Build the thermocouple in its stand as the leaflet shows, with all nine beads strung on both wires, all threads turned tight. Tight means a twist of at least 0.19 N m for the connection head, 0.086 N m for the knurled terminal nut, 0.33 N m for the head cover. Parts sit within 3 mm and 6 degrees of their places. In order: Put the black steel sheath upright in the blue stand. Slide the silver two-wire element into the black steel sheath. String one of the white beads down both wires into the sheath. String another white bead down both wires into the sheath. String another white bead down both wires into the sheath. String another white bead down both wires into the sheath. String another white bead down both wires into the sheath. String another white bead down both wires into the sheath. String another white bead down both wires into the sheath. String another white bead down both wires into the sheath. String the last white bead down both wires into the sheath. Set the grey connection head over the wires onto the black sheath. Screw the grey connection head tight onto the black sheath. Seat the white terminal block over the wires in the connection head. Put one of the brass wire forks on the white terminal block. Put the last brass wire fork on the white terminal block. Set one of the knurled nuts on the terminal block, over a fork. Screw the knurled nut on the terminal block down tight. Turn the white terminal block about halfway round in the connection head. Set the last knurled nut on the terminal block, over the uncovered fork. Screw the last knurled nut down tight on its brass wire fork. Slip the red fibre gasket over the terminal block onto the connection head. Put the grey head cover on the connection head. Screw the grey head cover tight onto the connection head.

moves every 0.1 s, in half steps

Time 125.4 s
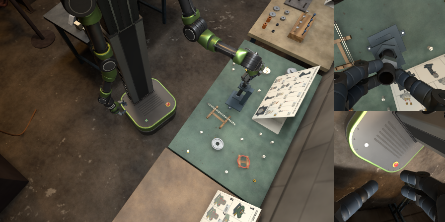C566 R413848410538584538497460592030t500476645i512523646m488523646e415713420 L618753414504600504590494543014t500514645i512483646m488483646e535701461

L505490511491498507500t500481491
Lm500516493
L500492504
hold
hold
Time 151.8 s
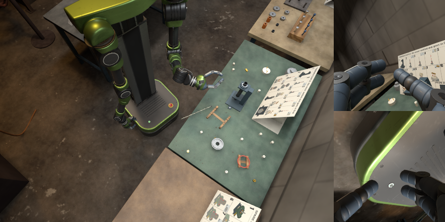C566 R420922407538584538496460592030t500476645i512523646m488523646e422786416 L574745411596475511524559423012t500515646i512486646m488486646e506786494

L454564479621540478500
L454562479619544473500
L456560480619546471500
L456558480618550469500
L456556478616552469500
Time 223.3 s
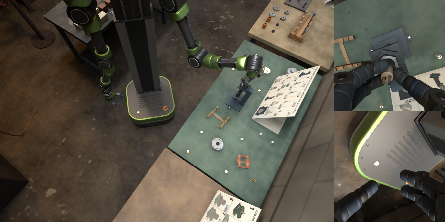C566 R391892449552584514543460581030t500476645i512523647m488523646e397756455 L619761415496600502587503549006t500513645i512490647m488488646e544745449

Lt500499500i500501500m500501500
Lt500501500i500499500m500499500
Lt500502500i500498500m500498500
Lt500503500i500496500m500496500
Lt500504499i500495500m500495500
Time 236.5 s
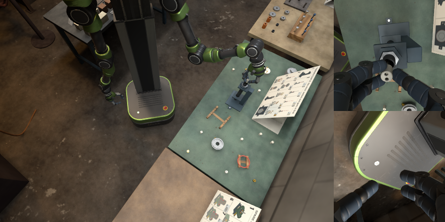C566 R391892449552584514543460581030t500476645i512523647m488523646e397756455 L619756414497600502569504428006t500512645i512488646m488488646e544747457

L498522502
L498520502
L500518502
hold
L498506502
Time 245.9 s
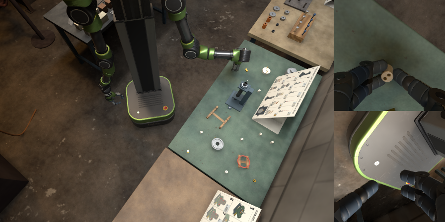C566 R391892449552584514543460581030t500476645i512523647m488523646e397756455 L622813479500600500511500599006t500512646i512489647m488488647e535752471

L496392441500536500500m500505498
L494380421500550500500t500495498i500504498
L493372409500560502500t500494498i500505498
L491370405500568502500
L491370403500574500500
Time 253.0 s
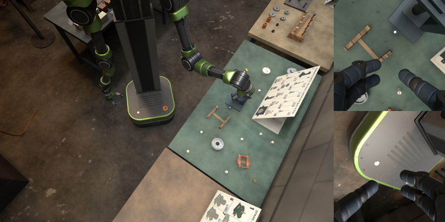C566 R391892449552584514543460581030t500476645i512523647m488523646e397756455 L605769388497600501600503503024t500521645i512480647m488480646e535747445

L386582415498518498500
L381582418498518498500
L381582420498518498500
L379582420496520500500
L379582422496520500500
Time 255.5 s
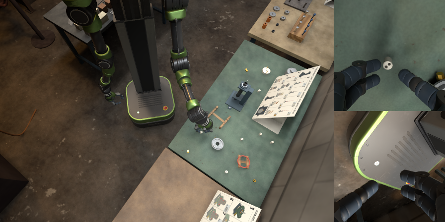C566 R391892449552584514543460581030t500476645i512523647m488523646e397756455 L555810353500600500596500473024t500521645i512480647m488480646e516750441

L502540500
L500538502
L500532502
L500520502
L500510502
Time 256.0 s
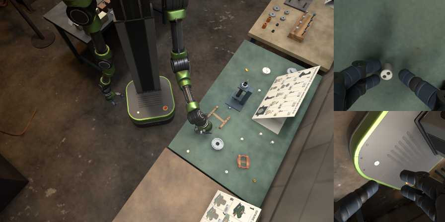C566 R391892449552584514543460581030t500476645i512523647m488523646e397756455 L555817352500600500596500473024t500521645i512480647m488480646e516749440

hold
Lt500497500i500504500m500503500
Lt500496500i500505500m500504500
Lt500496500i500505500m500504500
Lt500496500i500505500m500504500
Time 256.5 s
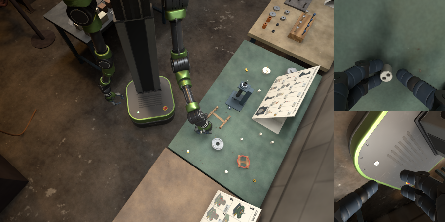C566 R391892449552584514543460581030t500476645i512523647m488523646e397756455 L555818353500600500596500473017t500518645i512484647m488484646e516749440

Lt500496500i500505500m500504500
Lt500496500i500505500m500504500
Lt500496500i500505500m500504500
Lt500496500i500505500m500504500
Lt500499500i500501500m500501500
Lt500497499i500503499m500502499
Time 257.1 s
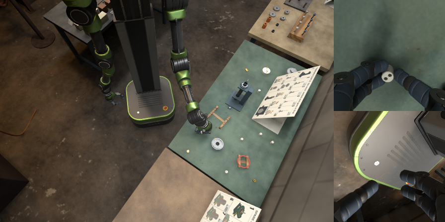C566 R391892449552584514543460581030t500476645i512523647m488523646e397756455 L555818353500600500596500473007t500513646i512490647m488488647e516749440

Lt500495497i500504497m500504498
Li500504498
Lt500494498i500505498m500505499
Lt500495499
hold
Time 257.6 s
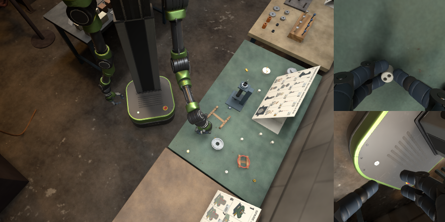C566 R391892449552584514543460581030t500476645i512523647m488523646e397756455 L555818353500600500596500473006t500513645i512491647m488488647e516749440

Lm500505498
hold
L500490502
L500474502
L509452511
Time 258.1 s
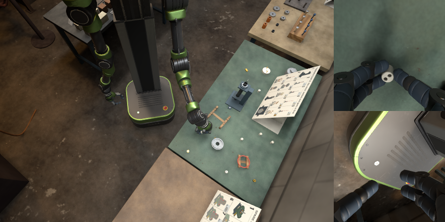C566 R391892449552584514543460581030t500476645i512523647m488523646e397756455 L555817353500600500596500473006t500513645i512491647m488489647e516749440

L524430524500496500500
L546416547500492500500
L568406565500486500500
L583402580500484500500
L590400587502482500500
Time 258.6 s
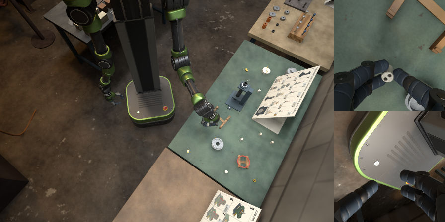C566 R391892449552584514543460581030t500476645i512523647m488523646e397756455 L565800362500600499598500480006t500513645i512491647m488489647e517751446

L594400591502482500500
L594402591502482500500
L594400591500482500500
L594400591500484500500
L594400591500484500500
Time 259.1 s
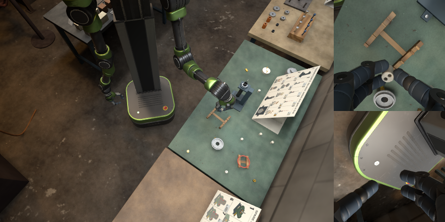C566 R391892449552584514543460581030t500476645i512523647m488523646e397756455 L585779380500600499600500492006t500513645i512491647m488489647e523752450

L594400591502482500500
L594400591502482500500
L592398591502482498500
L590402589502482498500
L584408585500482498500
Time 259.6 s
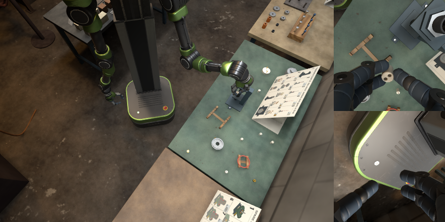C566 R391892449552584514543460581030t500476645i512523647m488523646e397756455 L604759399500600499600500505006t500513645i512491647m488489647e534749449

L575418576500484500500
L564430565500486500500
L547450551502488500500
L533470535
L520486522
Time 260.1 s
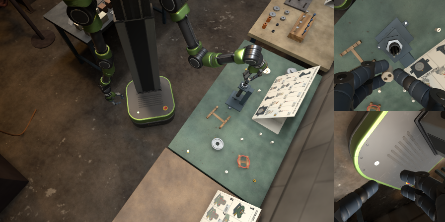C566 R391892449552584514543460581030t500476645i512523647m488523646e397756455 L617746411500600499599501515006t500513645i512491647m488489647e545744448

L511494513
hold
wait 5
L496498502
hold
hold
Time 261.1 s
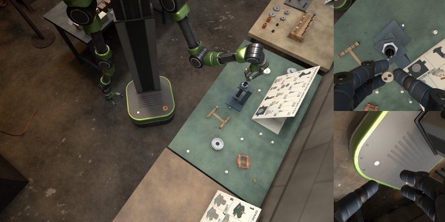C566 R391892449552584514543460581030t500476645i512523647m488523646e397756455 L619745413500600500599500515006t500513645i512491647m488489647e546744448

hold
L499508508498500500500t500494498i500503499
L499518512498500502500
L498524516
L498524516498502502500
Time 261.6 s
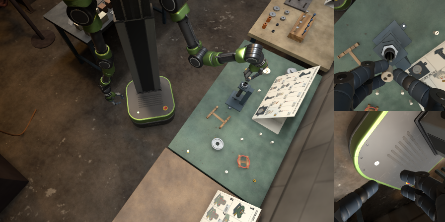C566 R391892449552584514543460581030t500476645i512523647m488523646e397756455 L619748414499600499599501515006t500512645i512490647m488489647e545744449

L499520512
L499516506
L498514504
L498514502
L498514502
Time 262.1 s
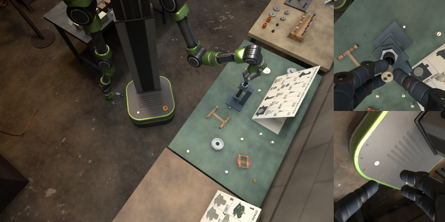C566 R391892449552584514543460581030t500476645i512523647m488523646e397756455 L619752415499600499599502514006t500512645i512490647m488489647e543746451

L498516502500502500500
L498520502500506500500
L498526502500508500500
L498526502
L498526502
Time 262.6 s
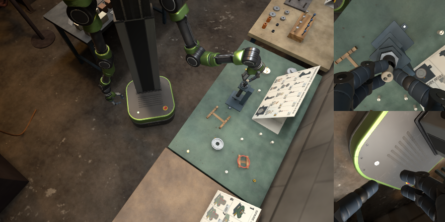C566 R391892449552584514543460581030t500476645i512523647m488523646e397756455 L619757415498600499599502511006t500512645i512490647m488489647e541747453

L498522502498502500500
L498518502
L498512502
L498506502
hold
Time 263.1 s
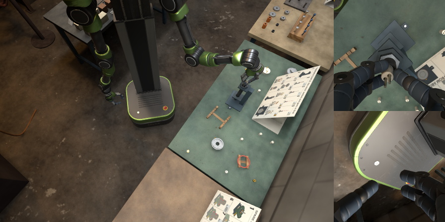C566 R391892449552584514543460581030t500476645i512523647m488523646e397756455 L619760415498600498599502510006t500512645i512490647m488489647e539748454

hold
Lt500497499i500502499m500502499
Lt500499500i500500501m500501500
Lt500502500i500498500m500498500
Lt500503500i500497500m500497500
Lt500504500i500495500m500496500
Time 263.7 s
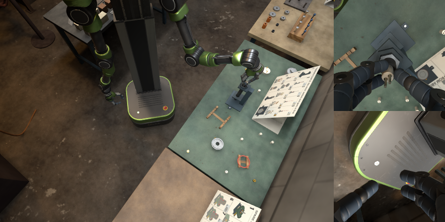C566 R391892449552584514543460581030t500476645i512523647m488523646e397756455 L619760415498600498599502510009t500515646i512490646m488487647e539748454

Lt500506500i500490501m500494500
Lt500504500i500489501
Li500490501m500497500
Li500497500
Li500501500
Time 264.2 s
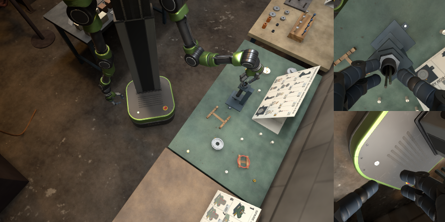C566 R391892449552584514543460581030t500476645i512523647m488523646e397756455 L619761415498600498599502510022t500520646i512479647m488482647e539748454

L498488502t500502500i500501500m500498500
L498472502
L503454508m500499500
L510438519
L523436536502502500500
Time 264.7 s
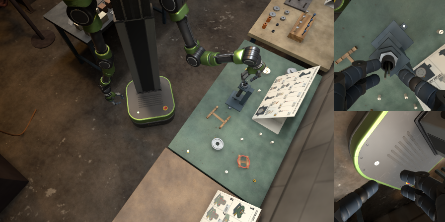C566 R391892449552584514543460581030t500476645i512523647m488523646e397756455 L620755416499600498599502510024t500521646i512480647m488480647e542747453

L535442558
L540456564
L535468558500500500500
L524480541
hold
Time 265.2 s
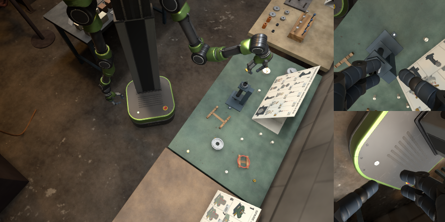C566 R391892449552584514543460581030t500476645i512523647m488523646e397756455 L627746426498600498600502509024t500521646i512480647m488480647e549744454

L503494510
hold
hold
hold
B503500500
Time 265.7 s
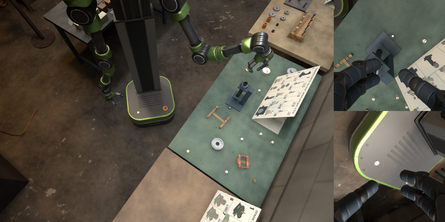C566 R391892449552584514543460581030t500476645i512523647m488523646e397756455 L627746427498600499600502509024t500521646i512480647m488480647e550744455

B511499500
B521498500
B531496500
B541495500
B549495500
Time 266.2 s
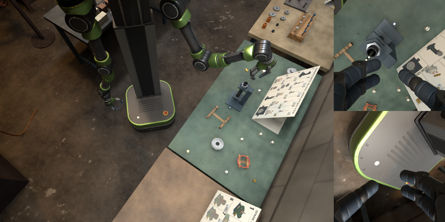C566 R392892436552584513543461581030t500476645i512523647m488523646e398756442 L628745415498600498600502509024t500521646i512480647m488480647e551744441

B554495500
B557494500
B558494500
B557494500
B554494500
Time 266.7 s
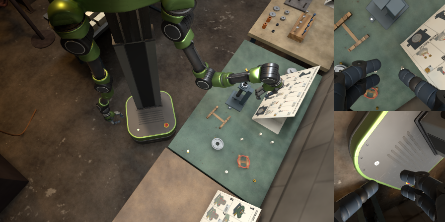C566 R394892401552584514543460581030t500476645i512523647m488523646e400756411 L631746380498600499600502509024t500521646i512480647m488480647e553744410

B549495500
B542496500
B533497500
B523497500
B512498500
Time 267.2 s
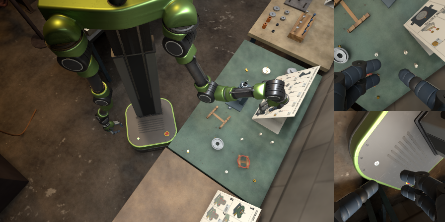C566 R396892383552584514543460581030t500476645i512523647m488523646e402756390 L632746361498600499600502509024t500521646i512480647m488480647e555744389

hold
hold
hold
hold
hold
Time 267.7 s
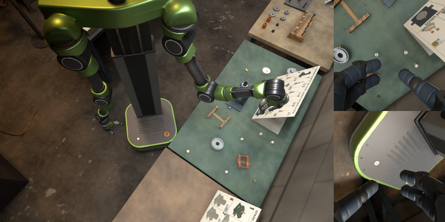C566 R396892383552584514543460581030t500476645i512523647m488523646e402756389 L632746361498600498600502509024t500521646i512480647m488480647e555744388

hold
hold
hold
hold
L509504509500486500500
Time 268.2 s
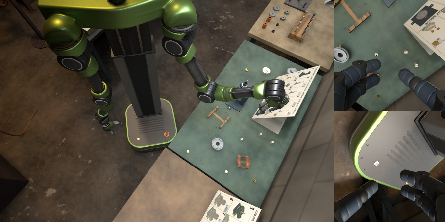C566 R396892383552584514543460581030t500476645i512523647m488523646e402756389 L632746361498600498600502510024t500521646i512480647m488480647e555744388

L520512518500468500500
L537520532500442500500
L548528545500418500500
L553534555500396498500
L554538560498384496500
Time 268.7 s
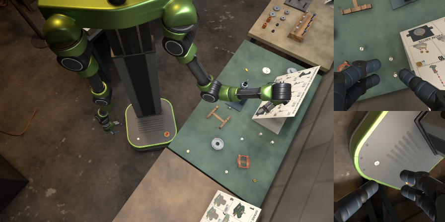C566 R396892382552584514543460581030t500476645i512523647m488523646e402756389 L641751368499600497582503558024t500521646i512480647m488480647e559741388

L550540563496378483500
L546540567489378469500
L538540568478384456500
L531538569469390445500
L526536567457394444500
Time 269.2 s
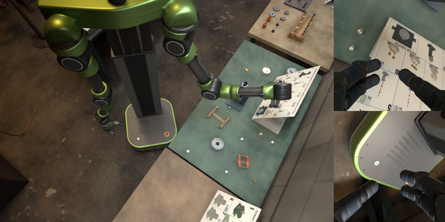C566 R396892382552584514543460581030t500476645i512523647m488523646e402756389 L650759380524597493519502598024t500521646i512480647m488480647e559742392

L522536562447398445500
L516534558438400452500
L513532553432402457500
L509528551427402467500
L507524547424402475500
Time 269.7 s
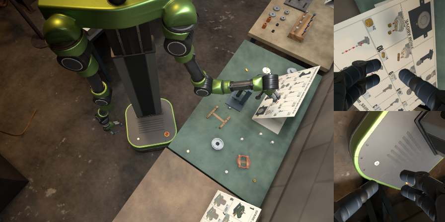C566 R396892382552584514543460581030t500476645i512523647m488523646e402756389 L655767392565575487454552572024t500521646i512480647m488480647e550748401

L506522545423404482500
L506522543425406491500
L506522541426406499500
L506522541425404507500
L506522543426402517500
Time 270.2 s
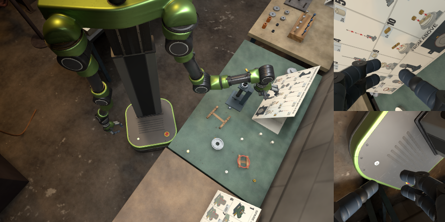C566 R396892383552584514543460581030t500476645i512523647m488523646e402756389 L658772401573568498432573494024t500521646i512480647m488480647e547749406

L508522545427400525500
L509524547430398537500
L513524552433398546500
L515526554440402556500
L515526556449406565500
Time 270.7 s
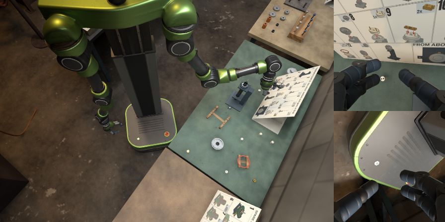C566 R396892383552584514543460581030t500476645i512523647m488523646e402756389 L660778411547588507449533421024t500521646i512480647m488480647e558744412

L515526556459410572500
L515528556467412573500
L513534555472404558500
L510540557480394540500
L509552557488382521500
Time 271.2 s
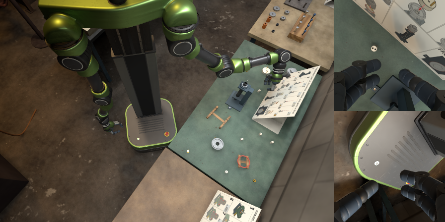C566 R396892383552584514543460581030t500476645i512523647m488523646e402756389 L663786423502600501508501400024t500521646i512480647m488480647e575730421

L509562557493378509500
L507576551498380502500
L506584545500388498500
L505582533502414496500
L502572520502442496500
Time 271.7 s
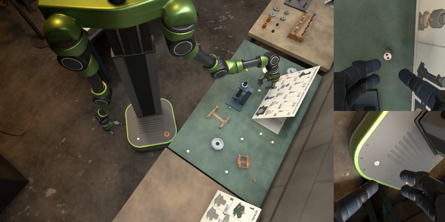C566 R396892383552584514543460581030t500476645i512523647m488523646e402756389 L664802432498600499575501434024t500521646i512480647m488480647e569735423

L501556510502468496500
L498540504
L498526502
hold
L498506500
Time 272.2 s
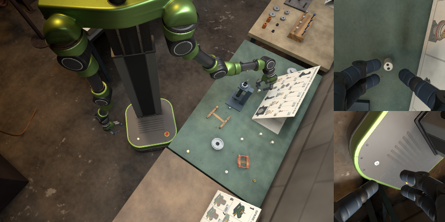C566 R396892383552584514543460581030t500476645i512523647m488523646e402756389 L665809433500600500581500442024t500521646i512480647m488480647e568736423

hold
hold
hold
L496508498
L495518493
L495530493
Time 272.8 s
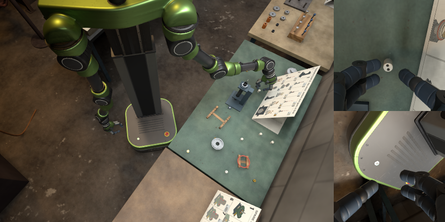C566 R396892383552584514543460581030t500476645i512523647m488523646e402756389 L664810433500600500581500442024t500521646i512480647m488480647e568736422

L496536496
L498536500
L498530500
L498520500
L498508500
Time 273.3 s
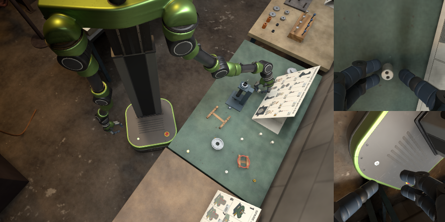C566 R396892383552584514543460581030t500476645i512523647m488523646e402756389 L664817432500600500581500442024t500521646i512480647m488480647e570734423

hold
Lt500495500i500505500m500505500
Li500506500
Lt500495500m500506500
Lt500494500i500506500m500506500
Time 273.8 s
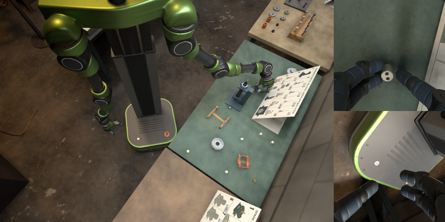C566 R396892383552584514543460581030t500476645i512523647m488523646e402756389 L664818432500600500581500442015t500517646i512485647m488484647e570734423

Lt500495500i500506500m500506500
Lt500494500i500506500m500506500
Lt500499500i500503500m500506500
Lt500497499i500503499m500502499
Lt500494497i500505497m500504497
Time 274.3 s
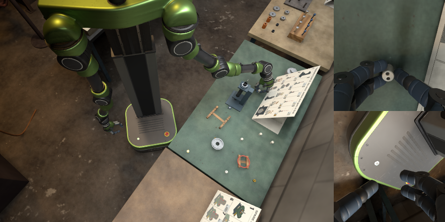C566 R396892383552584514543460581030t500476645i512523647m488523646e402756389 L664818432500600500581500442007t500514646i512489648m488490648e570734423

Lm500503498
Lt500495498i500503499m500502499
Li500504499m500503499
hold
Li500505498
